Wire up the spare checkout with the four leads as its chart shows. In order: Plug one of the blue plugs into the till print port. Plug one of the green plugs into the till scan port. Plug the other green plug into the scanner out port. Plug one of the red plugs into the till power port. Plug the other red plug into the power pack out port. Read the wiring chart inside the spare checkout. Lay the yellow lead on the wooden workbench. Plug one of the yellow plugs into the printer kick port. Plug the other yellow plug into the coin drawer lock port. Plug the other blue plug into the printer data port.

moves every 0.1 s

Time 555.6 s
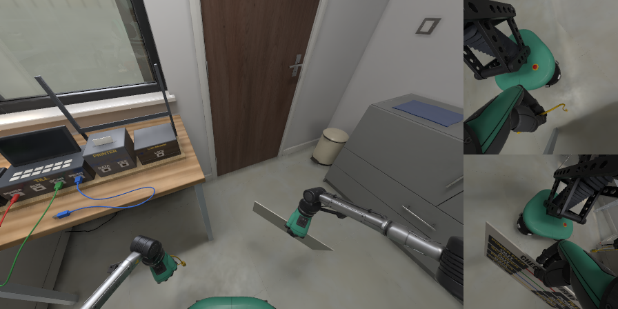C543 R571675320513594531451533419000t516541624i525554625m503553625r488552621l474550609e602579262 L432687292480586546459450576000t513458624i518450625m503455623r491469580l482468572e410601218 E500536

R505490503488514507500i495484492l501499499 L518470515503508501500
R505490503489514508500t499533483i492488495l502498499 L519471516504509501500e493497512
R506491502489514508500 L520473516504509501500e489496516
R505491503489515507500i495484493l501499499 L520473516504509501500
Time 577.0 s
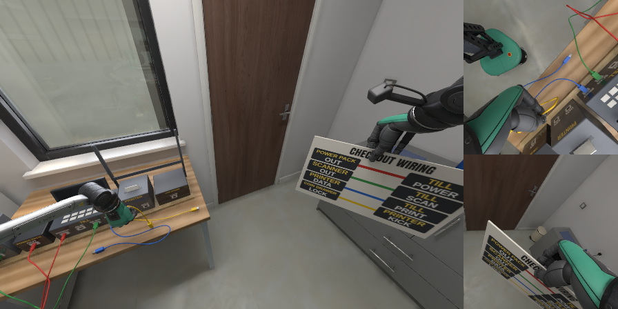C536 R593561332500600500542500591000t515541624i522554625m504553625r487551621l473552608e627541241 L390642348482562577485421560000t513458624i518450625m503455623r491469580l482468572e377562253 E500536

L500496503500494500500
L500493505500488500500
L500491507500486500500
L500492507500486500500
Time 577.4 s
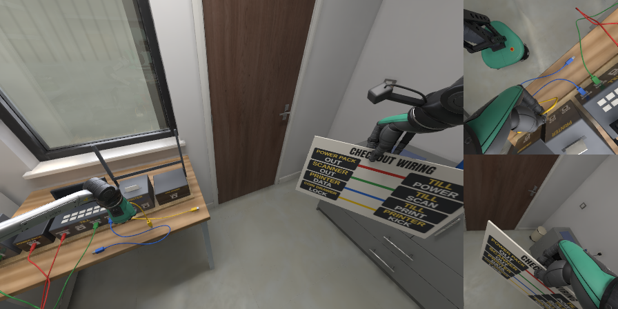C536 R593561332500600500542500591000t515541624i522554625m504553625r487551621l473552608e627541241 L389640350471562573477421557000t513458624i518450625m503455623r491469580l482468572e378563255 E500536

L500492507500485500500
L500492507500485500500
L500494507500486500500
L500496507499486500500
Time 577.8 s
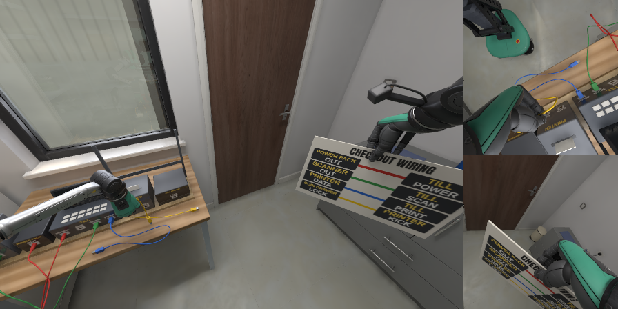C536 R593561332500600500542500591000t515541624i522554625m504553625r487551621l473552608e627541241 L389637352457562566466421552000t513458624i518450625m503455623r491469580l482468572e381565259 E500536

L500498507499486499500
Ri497478489m501492496 L501500507499486499500
L500502508499485499500
L500504508499486499500
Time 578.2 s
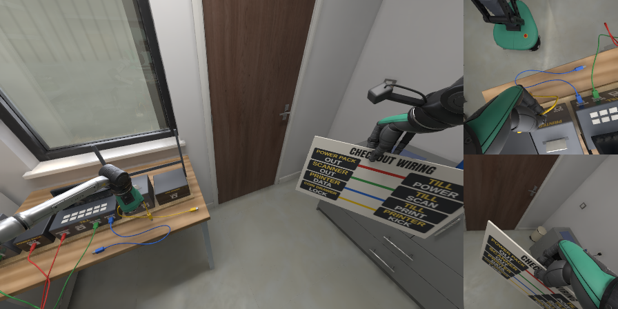C536 R593561332500600500542500591000t515541624i522554625m504553625r487551621l473552608e627541241 L388638355445564554455423545000t513458624i518450625m503455623r491469580l482468572e385568264 E500536

L500509506499488498500
L500514504498491498500
L499518502498495498500
L500519501499499498500
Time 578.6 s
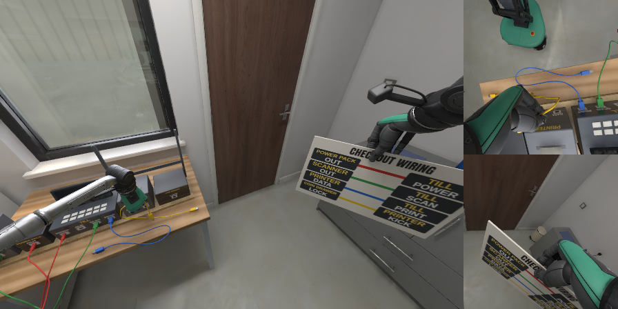C536 R593561332500600500542500591000t515541624i522554625m504553625r487551621l473552608e626541241 L388644356441566547448425542000t513458624i518450625m503455623r491469580l482468572e389571269 E500536

L500513500
hold
L499500500500500500500
hold
